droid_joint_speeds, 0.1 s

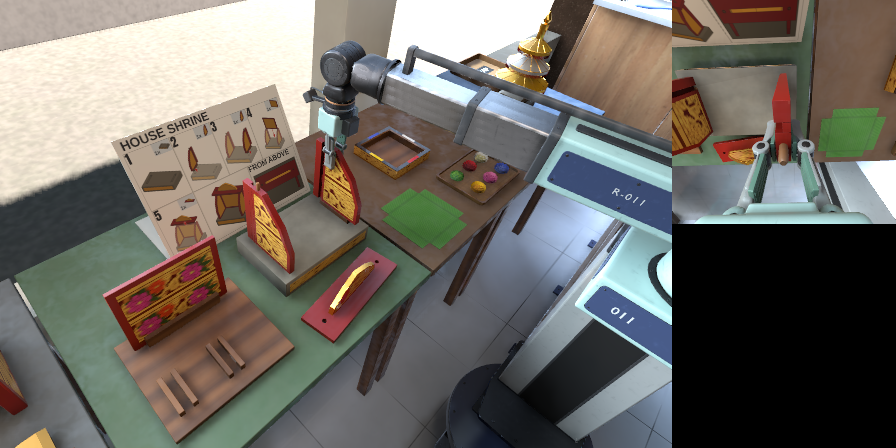R joints 78 92 111 136 0 -92 12, 195 -692 202, 0 0 -100, -100 0 0, 13. Torso joints 657. Base. Camera 774 -180 772, -54 -45 -71, -70 71 9

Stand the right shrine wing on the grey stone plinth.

[0.00, -0.04, 0.000, 0.000, 0.00, 0.04, 0.00, 1.00, 0.000, 0.000, 0.000, 0.00]
